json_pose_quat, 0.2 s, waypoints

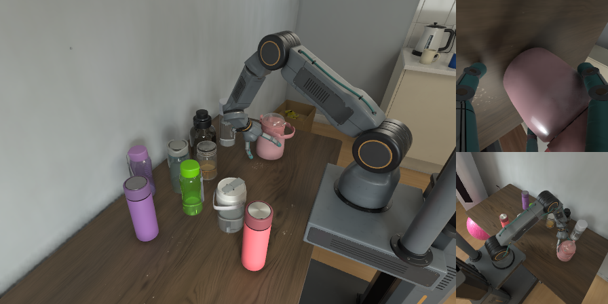R 471 -274 817, -36 -53 -77, -43 -63 64, 142, tips 0 -81 147, 70 40 147, -70 41 147. Camera 168 716 1477, 36 -74 -57, -89 -45 2
{"arm": {"position": [0.471, -0.274, 0.817], "rotation": [0.326, 0.898, -0.277, -0.102], "gripper": 0.142, "thumb": [0.000, -0.081, 0.147], "index": [0.070, 0.040, 0.147], "middle": [-0.070, 0.041, 0.147]}}

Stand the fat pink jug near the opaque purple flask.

{"arm": {"position": [0.470, -0.275, 0.816], "rotation": [0.321, 0.900, -0.278, -0.100], "gripper": 0.139, "thumb": [0.000, -0.075, 0.147], "index": [0.065, 0.038, 0.147], "middle": [-0.066, 0.038, 0.147]}}
